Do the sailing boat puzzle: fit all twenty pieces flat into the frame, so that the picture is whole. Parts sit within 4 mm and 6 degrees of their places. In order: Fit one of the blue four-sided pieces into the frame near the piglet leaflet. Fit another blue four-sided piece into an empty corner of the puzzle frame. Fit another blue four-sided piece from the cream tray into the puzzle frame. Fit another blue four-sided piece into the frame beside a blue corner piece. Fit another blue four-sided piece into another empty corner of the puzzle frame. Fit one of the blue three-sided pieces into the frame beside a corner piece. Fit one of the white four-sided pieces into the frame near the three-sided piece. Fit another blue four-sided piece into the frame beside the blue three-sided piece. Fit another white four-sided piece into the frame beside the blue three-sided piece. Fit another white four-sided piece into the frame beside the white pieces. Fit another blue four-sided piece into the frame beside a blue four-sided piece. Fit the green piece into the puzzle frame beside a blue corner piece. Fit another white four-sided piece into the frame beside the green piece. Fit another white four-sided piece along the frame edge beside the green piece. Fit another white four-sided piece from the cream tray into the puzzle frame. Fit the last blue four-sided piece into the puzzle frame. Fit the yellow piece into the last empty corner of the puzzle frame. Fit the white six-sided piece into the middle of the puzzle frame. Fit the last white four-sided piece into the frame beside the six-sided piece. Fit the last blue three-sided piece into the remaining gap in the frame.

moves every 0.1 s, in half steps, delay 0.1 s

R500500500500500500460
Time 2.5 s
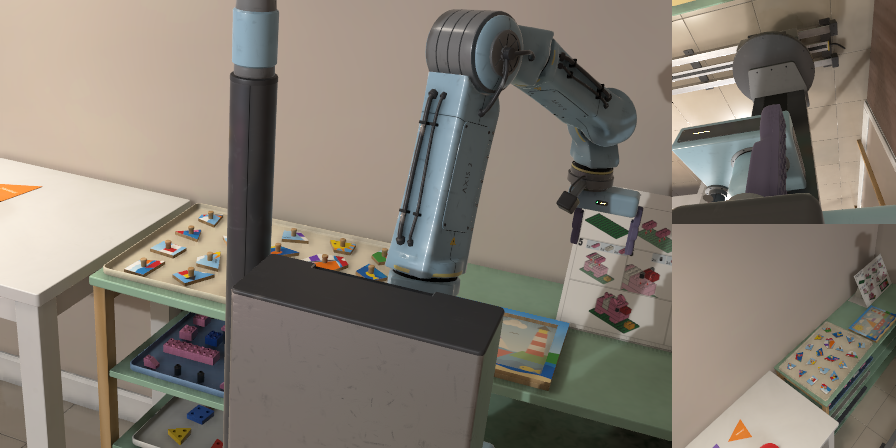C523 R607641569501600500593500463072e547558524

R495500503500502500460
R486500509500506500460
R472500519500514500464
R455500530500522500500
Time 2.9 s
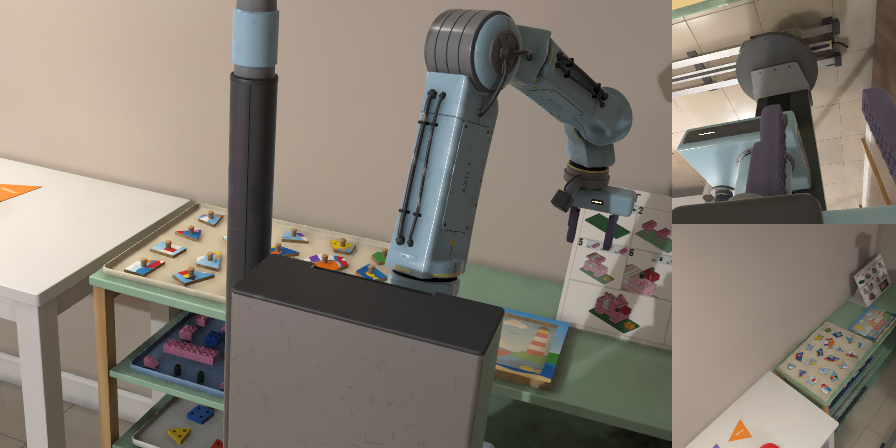C523 R604641572501600500590500457031e546558524

R436500544500530500500
R420500553500538500500
R411500560498544500500
R405500565498546500500
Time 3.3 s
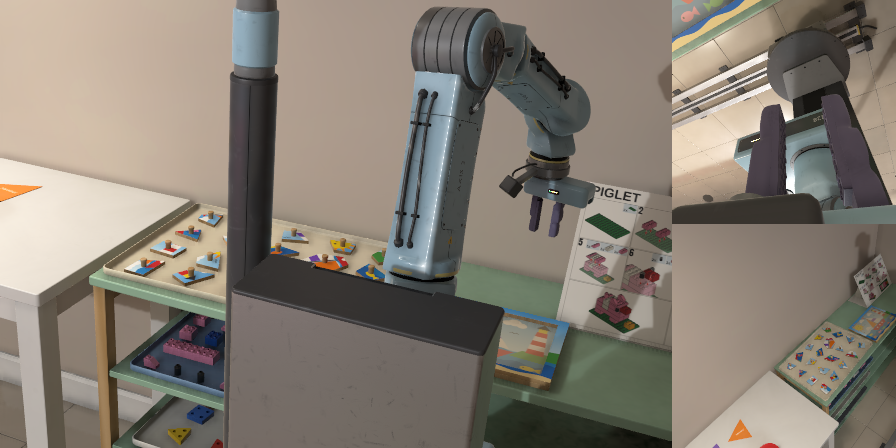C523 R585641585501600500572499431023e540558524

R405500567500546500500
R406500563500546500500
R404504564500548500500
R403510566500548500500e453516540
